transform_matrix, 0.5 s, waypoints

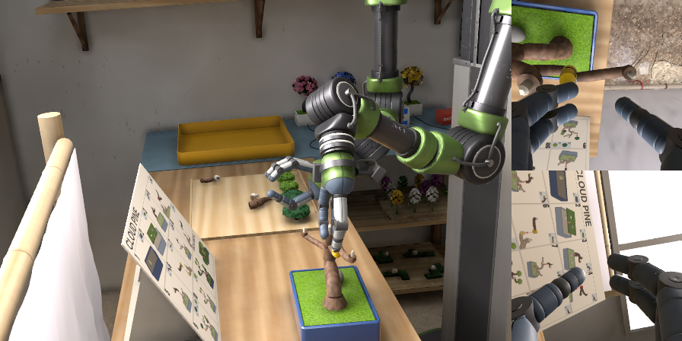R 536 14 250, 99 -11 9, -9 -5 99, 22, tips 0 -20 145, 12 19 147, -12 19 147. L 546 266 238, 10 2 -99, 36 93 6, 35, tips 0 27 145, 12 -26 147, -12 -26 146. Base. Camera 1070 1118 734, -38 -86 -34, -90 43 -6
right matrix: 0.107 -0.093 0.990 0.536 0.993 -0.046 -0.111 0.014 0.056 0.995 0.087 0.250; gripper: 0.022; thumb: 0.000 -0.020 0.145; index: 0.012 0.019 0.147; middle: -0.012 0.019 0.147
left matrix: -0.928 0.358 0.099 0.546 0.362 0.932 0.024 0.266 -0.084 0.058 -0.995 0.238; gripper: 0.035; thumb: 0.000 0.027 0.145; index: 0.012 -0.026 0.147; middle: -0.012 -0.026 0.146
base: 0.000 0.000 0.000

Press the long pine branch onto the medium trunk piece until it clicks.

right matrix: 0.115 -0.094 0.989 0.535 0.992 -0.045 -0.120 0.014 0.056 0.995 0.088 0.250; gripper: 0.021; index: 0.012 0.018 0.147; middle: -0.012 0.020 0.146
left matrix: -0.932 0.351 0.094 0.542 0.354 0.935 0.019 0.265 -0.081 0.051 -0.995 0.208; thumb: 0.000 0.026 0.145; middle: -0.012 -0.025 0.146
base: 0.000 0.000 0.001
